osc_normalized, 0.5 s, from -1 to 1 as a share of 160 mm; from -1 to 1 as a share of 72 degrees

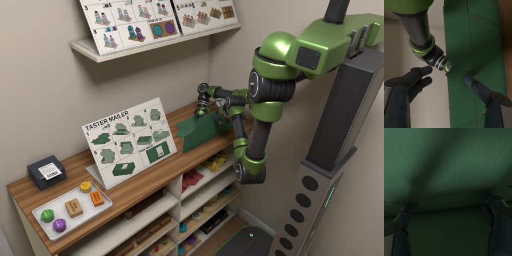R 543 -79 879, -54 -1 -84, -4 -100 4, 126, tips 0 -76 145, 12 75 145, -12 74 147. L 495 -50 1046, 84 -39 -38, -35 16 -93, 60, tips 0 39 146, 12 -37 146, -12 -38 146. Base. Camera -333 1032 1845, 56 -61 -56, -71 -70 6

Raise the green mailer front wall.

[0.002, -0.002, -0.002, 0.000, 0.000, 0.000, -1.00, 0.000, 0.000, 0.000, 0.000, -0.009, 0.006, 0.000, 0.000, 0.000, 0.347, -0.011, -0.093, 0.000, 0.000, 0.000, 0.10, 0.000, -0.007, 0.001, 0.000, 0.000, 0.000, 0.000, 0.000, 0.000, 0.000, 0.000, 0.000]
